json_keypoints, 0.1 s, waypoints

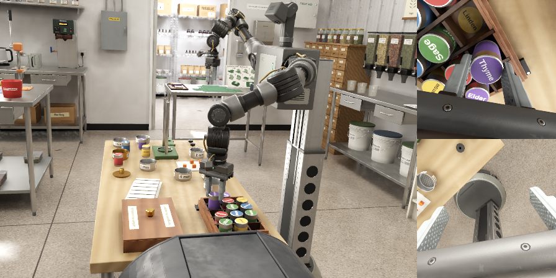R 319 -380 383, 0 0 -100, -48 -88 0, 110. L 484 553 89, -1 0 -100, 72 -69 0, 40. Base. Camera 783 1747 625, -21 -94 -26, -98 20 6
{"right": {"points": [319.3, -380.0, 503.2, 350.2, -322.9, 383.2, 287.9, -437.0, 383.2]}, "left": {"points": [485.2, 553.2, 209.0, 506.2, 531.9, 88.9, 462.5, 573.7, 89.1]}, "base": [0.0, 0.0, 0.000]}

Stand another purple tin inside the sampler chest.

{"right": {"points": [319.7, -380.1, 503.2, 349.8, -322.8, 383.0, 288.2, -437.3, 383.3]}, "left": {"points": [484.7, 552.5, 188.8, 503.2, 534.4, 68.7, 465.7, 571.4, 69.0]}}
